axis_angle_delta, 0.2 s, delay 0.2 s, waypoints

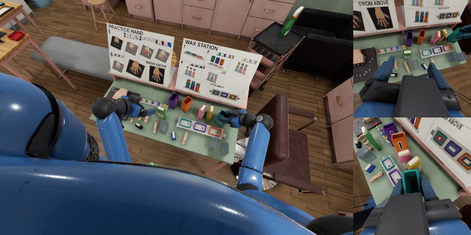R 543 -109 150, 32 65 -69, 90 -44 1, 46. L 396 271 302, 62 -25 -74, -38 -93 0, 90. Base. Camera 90 19 902, 43 14 -89, 31 -95 0

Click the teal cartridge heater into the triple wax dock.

right position: -4.7 16.3 -1.5; rotation: 0.01 0.01 1.00 25.9; gripper: 3.6
left position: 0.0 0.0 0.0; rotation: -0.21 -0.15 -0.97 0.6
base: 0.0 0.0 0.0
